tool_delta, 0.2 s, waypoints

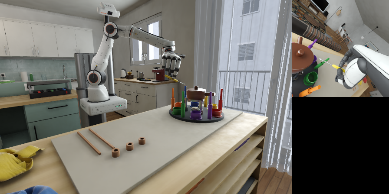R 152 77 878, -18 94 -28, 12 -26 -96, 0, tips 25 52 154, 26 76 157, 9 64 88, -14 60 80, -31 60 72. Base. Camera 315, -1 20 98, 100 3 0

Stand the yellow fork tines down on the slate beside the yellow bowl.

R548488469484489466501t501506497i500496497m500500500r499500501l500500500 B500500500
